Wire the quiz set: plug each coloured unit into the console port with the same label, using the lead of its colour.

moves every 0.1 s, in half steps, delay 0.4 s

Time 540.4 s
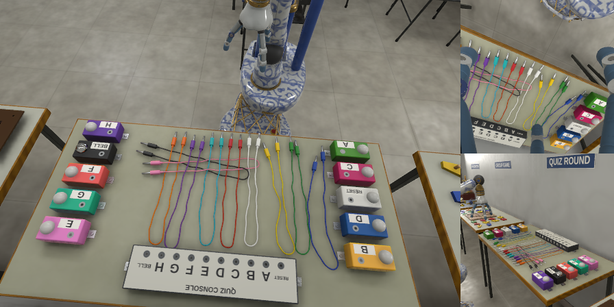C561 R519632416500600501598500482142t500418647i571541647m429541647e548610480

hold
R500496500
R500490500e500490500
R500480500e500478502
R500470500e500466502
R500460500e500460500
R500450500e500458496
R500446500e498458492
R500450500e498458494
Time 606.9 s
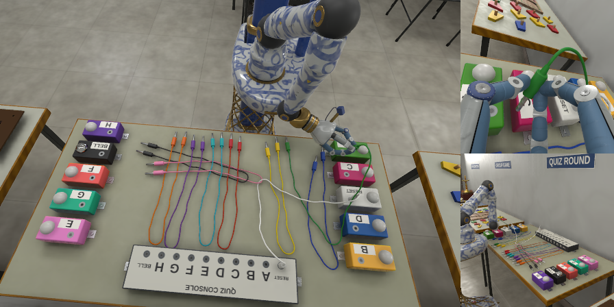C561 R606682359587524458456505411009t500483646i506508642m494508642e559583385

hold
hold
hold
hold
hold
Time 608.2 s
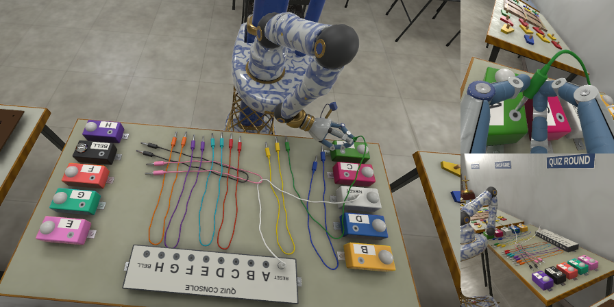C561 R609686367591513461461500408009t500483646i506508642m494508642e563598376

R498514500e480512490
R498510500
R500506500
hold
hold
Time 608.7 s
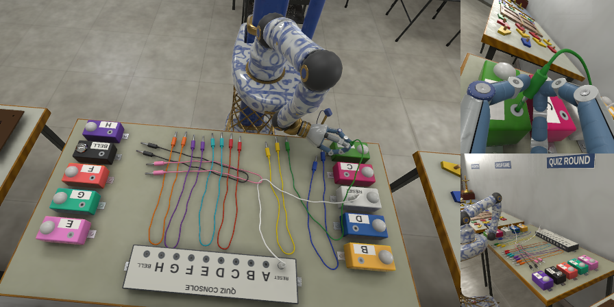C561 R609691366592505460460497408009t500483646i506508642m494508642e556609369

hold
hold
hold
R500500500500500502500
R498498500502500504500t500523487i483486486m517486486
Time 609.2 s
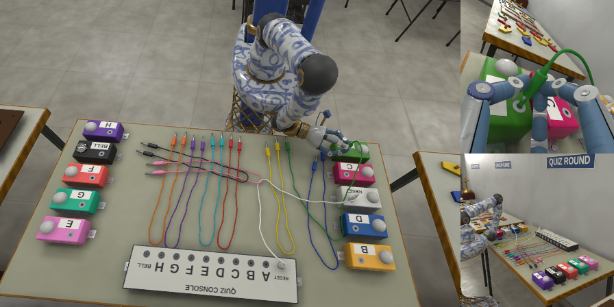C561 R609693366592505460461497408009t500483646i506508642m494508642e555611368

R496498502502500506500t500524486i482485484m518485484
R494498502506500512500t500525485i481484483m519484483
R492500504510500520500
R494502504512500526500t500525486
R498506502512500530500
R500510500512500528500
R498514500510500522500
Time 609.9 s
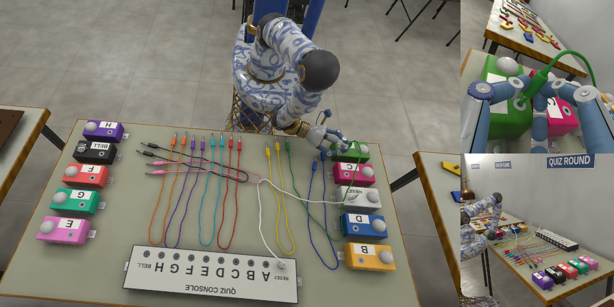C561 R608693366591511461461497408008t500483646i505508642m494508642e555607370

R498512500508500514500
R498510500504500508500
hold
hold
hold
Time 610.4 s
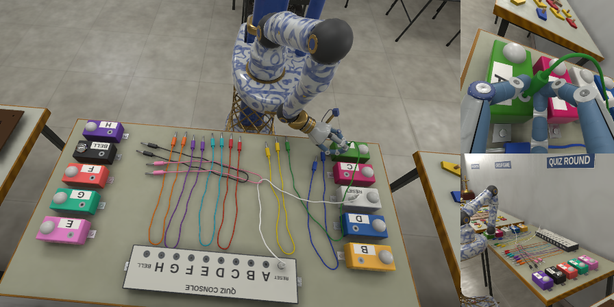C561 R608695367586534463461497408008t500483646i505508642m494508642e558593377

R496506498t500513494i490491493m510491493
R496506494t500499500i499500500m501500500
R498504486i501500500m499501500
R500502480t500499500i501501500m499502500e508492506
R500492474502500506500t500500499i501502500m499502500e506478518
R502482474504502510500t500501499i502502500m498502500
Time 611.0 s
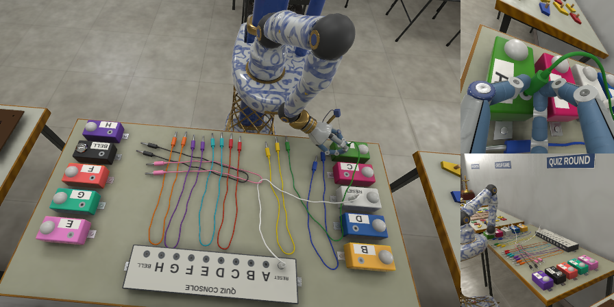C561 R608696366586537464462498408009t500483646i506508642m495508642e559592378

R506468476508502518500t500502498i507503501m492503501
R508456480512502524500i510502502m490502502
R504454486514504530500t500508497i510502503m490502503
R502460494516504530500t500507498i504498503m496499503
R504472500514502524500t500505498i500498502m500498502
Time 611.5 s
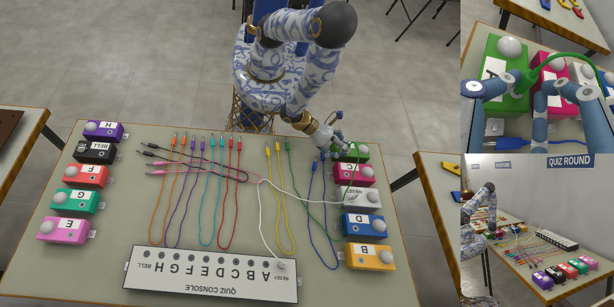C561 R607694363583543465462498407021t500470648i508510643m492510643e559587382

R506484504508502516500
R506494506504502510500i496497500m504497500
R506498510502500504500t500499500i496497500m504497500
R506502510i496497500m504497500
R504504510i496497500m505498500
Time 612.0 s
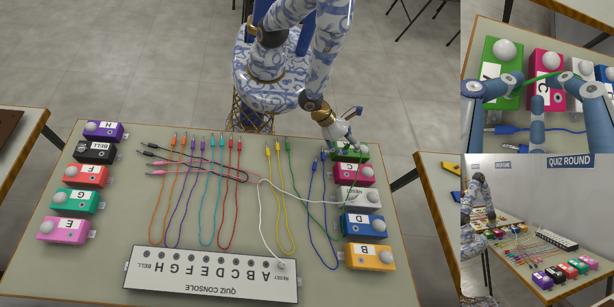C561 R608686361570565470461500408028t500474647i517510647m483510647e558568401

R502506510i495497500m505498500
R500506508i495497500m505498500
R500506508i495497500m505497500
R498510508i495497500m505497500
R498518508i495497499m505497499
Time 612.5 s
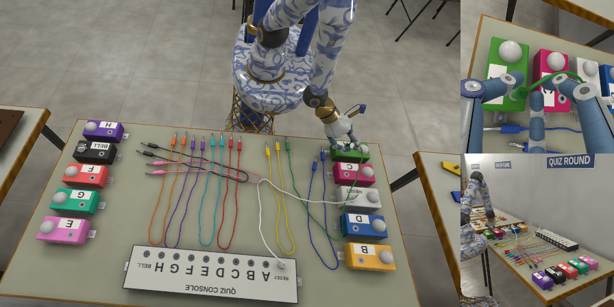C561 R610686364568567471461500408020t500474646i512507647m488507647e558566405

R500528508i494497499m504497500
R500534508i492497498m502496500
R502538508i489497497m499495502
R502534506t500503499i485497493m494494501e524526478
R504526504t500510497i474493486m499490498
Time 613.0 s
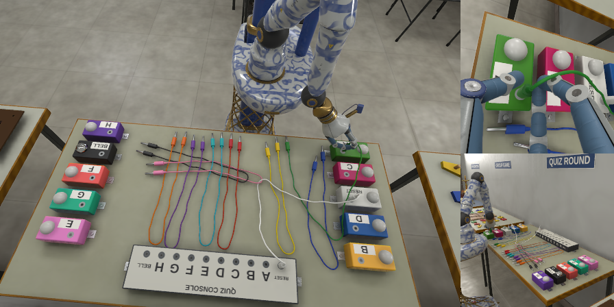C561 R609689366568567470461500408012t500474646i510503649m499505645e560567403

R504518506t500517494i465489479m505486492
Rt500515494i464490478m506485493
hold
Rt500511495
Ri468493481m505486493
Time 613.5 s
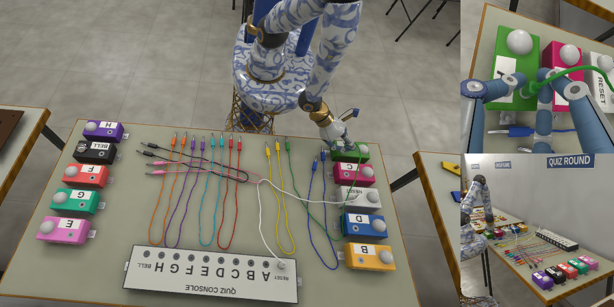C561 R609694366569566470460500408017t500479645i516497650m511505639e563572398

R500506504t500507497i475497486m499490497
R500500504t500502501i491506495m484498505
R498492504t500498503i504513499m472505508
R498484504t500497503i508515499m469506508
R496476504i509514499m469504508
R496474504i507513500m472503507
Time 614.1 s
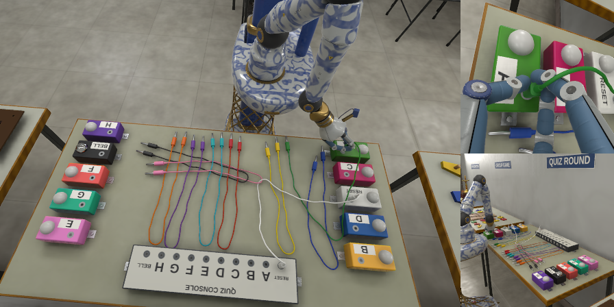C561 R609695366569567470460500408015t500483644i512493647m514506638e564572398

R498472502i505509500m480500503
R500474500m495498501
R500482500i502502501m505497500
R500490500i499498501m509497499
R500494500i499496501
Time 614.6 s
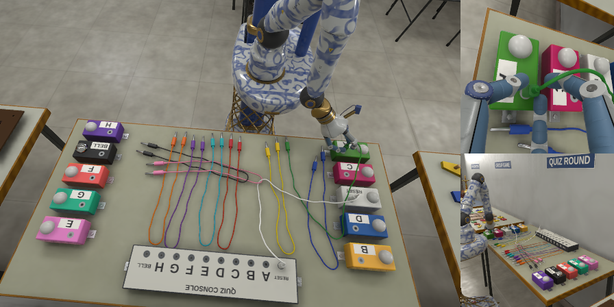C561 R609690367568567471461500408026t500480647i518510645m482513646e561568402

Ri498495501
hold
Ri498497501
Ri499497500
hold
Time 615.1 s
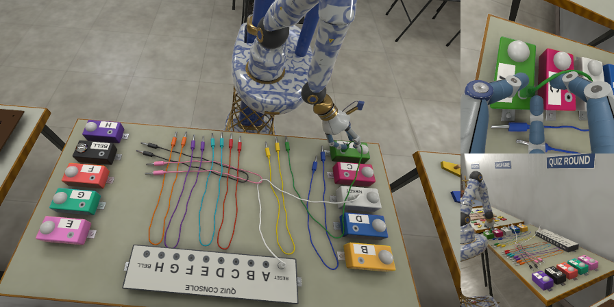C561 R609686367568567471461500408028t500480647i519514646m481511647e559565406

Ri499498499
R500500500t500504500i495497499m503499500
R500502500t500506500i494497500m505498500
R500504500i495498500m505498500
R500506500t500506500i495497500m505497500
R498510500t500506500i494497500m505497500
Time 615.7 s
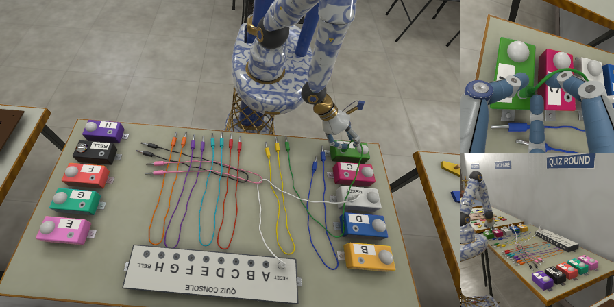C561 R609686367568567471461500408024t500480647i517509647m482510647e559565406

R498512500t500506500m505497500
R498512500t500506500i494497499m499500500
R500510500t500501499i494496499
R500512500i494496499
R500520500i493496499
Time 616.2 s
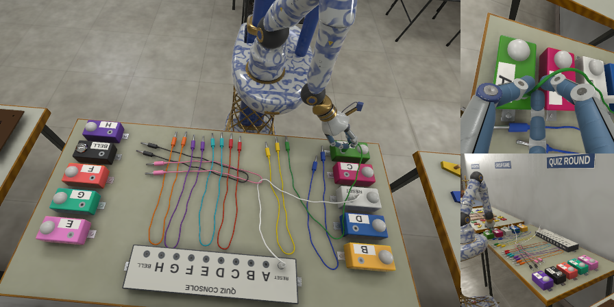C561 R609688367568567471461500408007t500489647i510506648m490507647e559566405

R500530500t500503499i496498497m497498501
R502536500t500509496i488494492m504494497
R502536500t500516492i480489485m509490493
R502536500t500519489i474486481m511487491
R500536498t500518490
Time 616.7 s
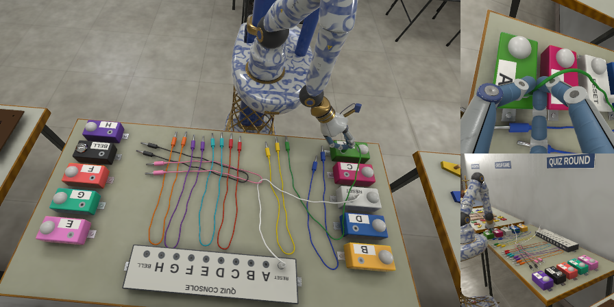C561 R608690367569567470461500408003t500489647i507503649m494507644e560568402

R500536498t500517491
hold
hold
R500530492t500514493i477489484m507491494
R500524486t500502497i490496492m497497500
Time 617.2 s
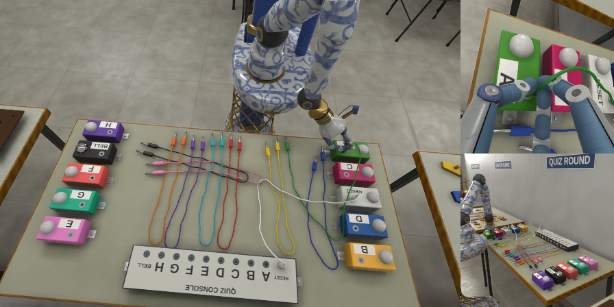C561 R609692367570565470461500408002t500492645i508503648m502509640e562571399

R500516472t500490501i506505498m486504505
R503506460t500486502i512509500m482507506
R501502450t500487503i514511501m479508506e500504494
R499500444t500492502i510506501m486501503e500506490
R483492452i504502500m494498501
R460480463498504502500t500504499
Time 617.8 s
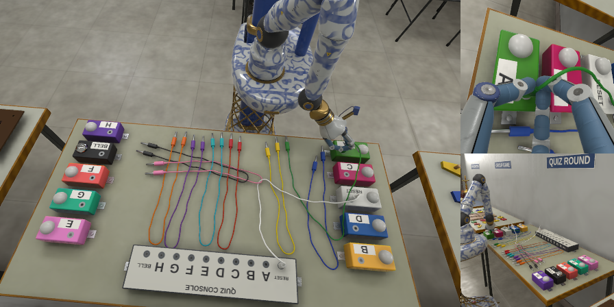C561 R609692366569566471461500408004t500488644i508502645m499508641e561571399

R442474469500508506500t500513497
R424470475504514512500t500523495
R418470485506520518500t500528493i499500500
R434476491508526524500t500527492
R458486499510528526500t500508497i492496498m508495497
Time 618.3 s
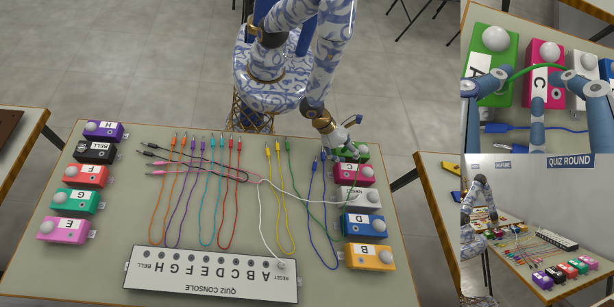C561 R607691356568567471461500408045t500457650i521512646m479512647e558570398

R474494504510528526500t500496502i500500501m500499500
R480496504508530526500i501500500m499500500
R482498506506532526500
R482498512506532524500t500498501i502501500
R480498516508534522500
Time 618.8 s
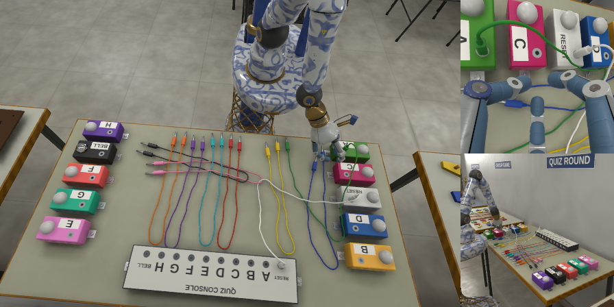C561 R590685353549579463444496417024t500484643i519511646m481511646e552562410

R478498520508536520500
R476500522510536516500
R474500524512534510500
R470500526516534506500
R468500528520532500500
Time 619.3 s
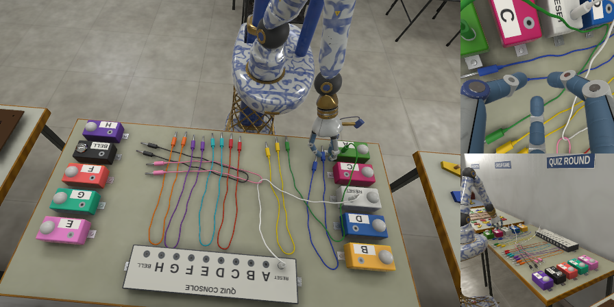C561 R584685355520589458425486436030t500477646i520511646m480511646e558558420

R466500530522530494500
R466504530524528492500
R466510530526528490500
R468524530528526490500
R468538528530526490500
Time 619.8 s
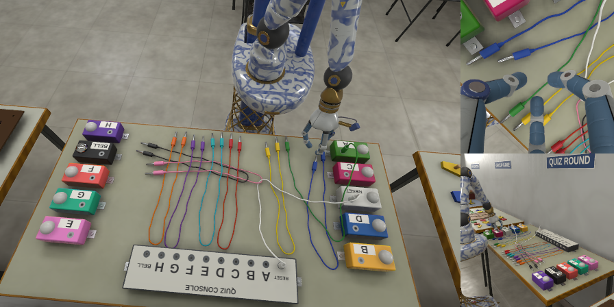C561 R576685362500594467409486460030t500477646i520511646m480511646e559557425

R468550524528526494500
R470556522526524498500
R474556520522520502500
R480550516516518506500
R488536510508512506500e507522462
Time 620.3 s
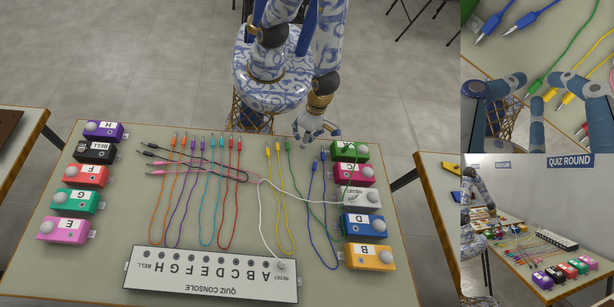C561 R568690370503599490402501483030t500477646i520511646m480511646e551558418

R494522506e500514478
R498510504e500506490
R500504502500500500500e502502498
hold
hold
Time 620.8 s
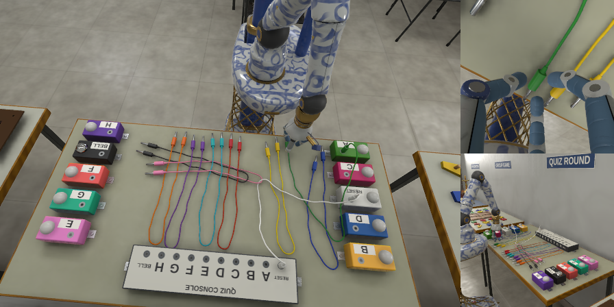C561 R562703375500600507400500500030t500477646i520511646m480511646e553565404

R496502504
R494506510500498500500
R492514514500496500500
R490520516500496500500
R492524512500496500500
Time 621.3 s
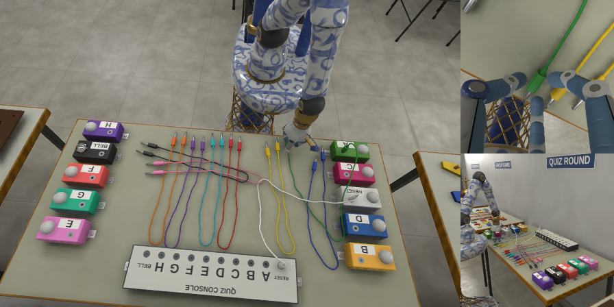C561 R561704376500600507400500501030t500477646i520511646m480511646e553566402

R496522506
R498516502
R500510500t500503500i498499500m502499500
R500506500t500508500i493496500m507496500
R500504500t500511500i490494500m510494500
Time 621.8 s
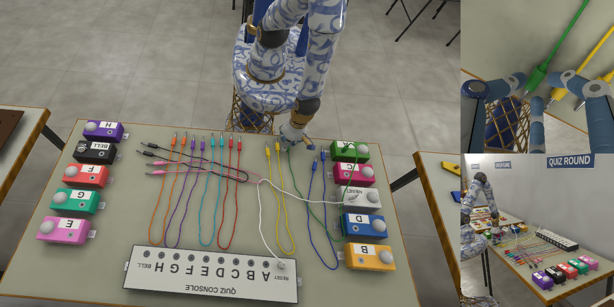C561 R559708379500600507400500498030t500477646i520511646m480511646e553568400

R500504500t500502499i499499499m502499499
Rt500506496i493496496m508495495
Rt500513492i485491490m516491489
Rt500517491i481489488m519488487
Rt500516492i483489490m517489489
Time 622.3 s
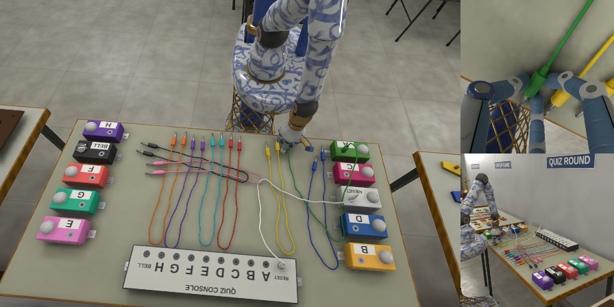C561 R559710379500600507400500498021t500482647i516510647m484509647e553569398

Rt500516492m516488490
Ri486489491
hold
R500500500
R500488500
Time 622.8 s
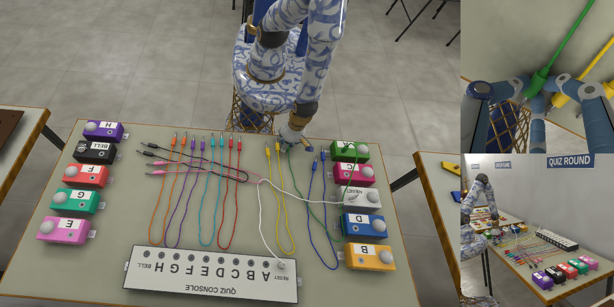C561 R559711379500600507400500498016t500483646i513509644m487508644e553570397

R500468500m514488491
R498438500
R496412494498500500500
R492398480494500500500t500517491i487488491m514487490
R488398464490502502500
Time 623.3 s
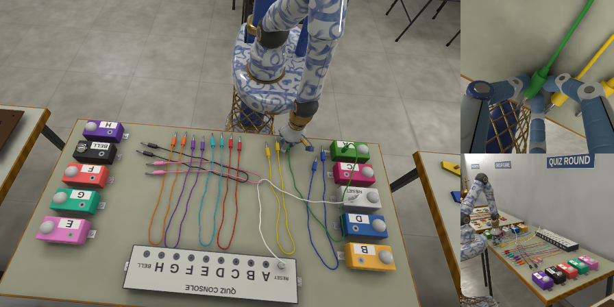C561 R559709379500600507400500498016t500483646i513508644m487508645e553569398

R485402446484502502500
R481406436480500502500
R477412428478500502500
R477418424478502502500
R475430416474502502500
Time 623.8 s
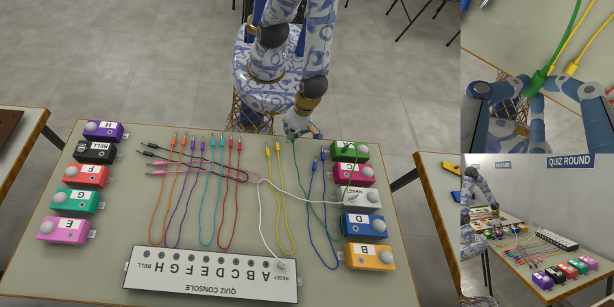C561 R557686373500600501400500498016t500483646i513508644m487508645e548557418

R471444408470500502500t500517492i488487492m514486491
R469468404468500504500
R469488400468500504500
R471500398468500504500
R469502396466500502500t500518491m512487491
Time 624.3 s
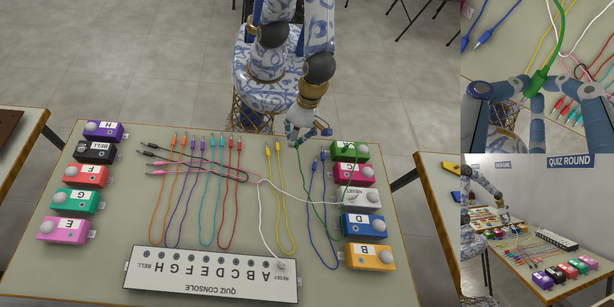C561 R551665352499598479400499499016t500483646i513508644m487508645e543554430

R469502396464500502500
R467504396464498502500
R467504396466496500500
R467504396466496498500
R467504398466498498500
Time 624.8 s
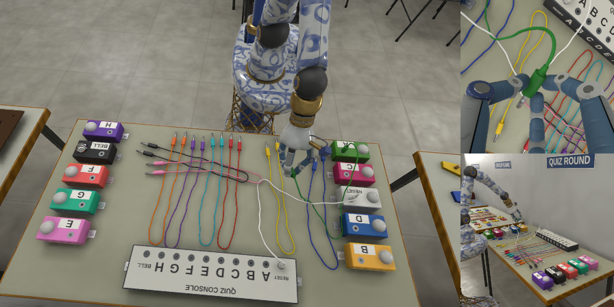C561 R544662325497588453400497500016t500481646i513507644m487507645e544556421

R467504398464498498500
R469510398464496498500t500519490i489489492m511486491
R469518400464496496500e453558429
R473532412466496496500
R483542434466496496500
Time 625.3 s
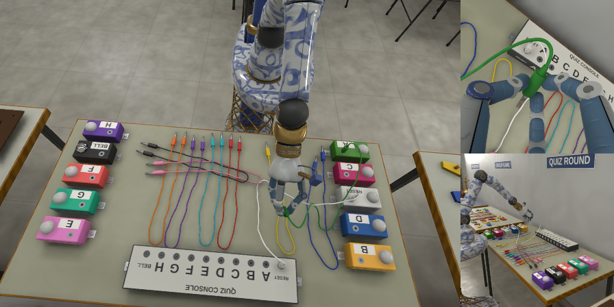C561 R535662296499571430400497499016t500481646i513507644m487507645e538563405

R489550460464496496500
R496552480464496496500
R500554494466498498500
R500554498468498498500i490489493m511486491
R500550498474498498500
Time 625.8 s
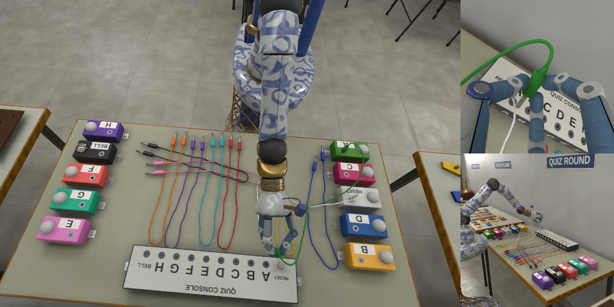C561 R529669274504547412400500496016t500481646i513507644m487506645e527578387

R500544498478500498500
R500530498486500500500
R500520500
R500508500498500500500t500518491i482491489m518491488
R500502500
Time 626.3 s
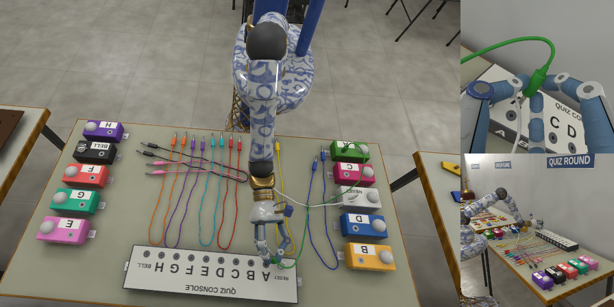C561 R529681272506522403400501493016t500481646i513507644m487506645e522596376

hold
hold
R498506498
R496512496500500502500
R496520496
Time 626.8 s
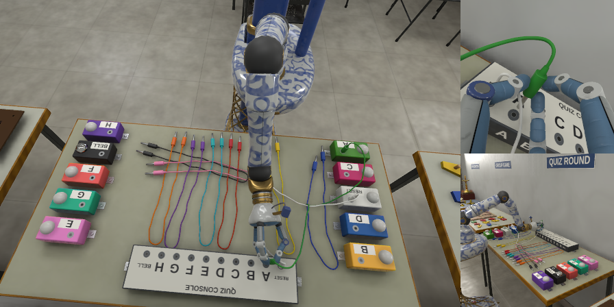C561 R529685271506517402400500494015t500482646i512508644m488508645e521602372

R498526498
R498526498
R498520500
R500516502
R500514500
